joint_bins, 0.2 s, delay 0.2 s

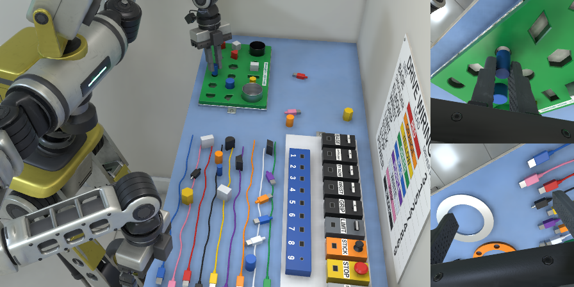R joints 103 72 -93 115 -83 96 -136, 380 -315 982, 0 0 -100, 0 100 0, 110. L joints 72 126 -87 132 98 -63 -35, 218 432 902, 19 -15 -97, 63 78 0, 16. Torso joints 378. Base. Camera 680 -759 1800, -26 68 -69, 93 36 0

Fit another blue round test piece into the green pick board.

128 128 128 128 128 128 128 255 128 127 125 128 125 131 129 0 128 128 128 128
